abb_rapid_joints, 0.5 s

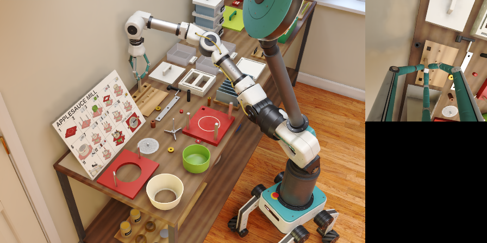R joints 20 121 -10 44 -55 99 32, 501 -750 901, 0 0 -100, -24 97 0, 12, tips 0 -12 200, 11 6 199, -10 6 200. Torso joints 52. Base. Camera 1173 737 2119, -39 -61 -69, -85 53 0
MoveAbsJ [20.2,121.4,-10.5,44.2,-55.0,99.4,32.3], vmax, fine, tool0;
g_MoveTo 11.6;
Set_thumb [0.0,-11.7,199.5];
Set_index [11.3,6.4,199.5];
Set_middle [-10.0,6.5,199.6];
Set_torso [51.6];
Set_base [0.0,0.0,0.0];

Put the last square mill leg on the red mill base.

MoveAbsJ [42.0,123.3,-17.5,62.5,-60.8,103.2,42.6], vmax, fine, tool0;
g_MoveTo 0.0;
Set_thumb [0.0,-6.6,197.4];
Set_index [3.5,1.8,196.3];
Set_middle [-2.4,3.1,196.8];
Set_base [0.0,-0.1,0.0];
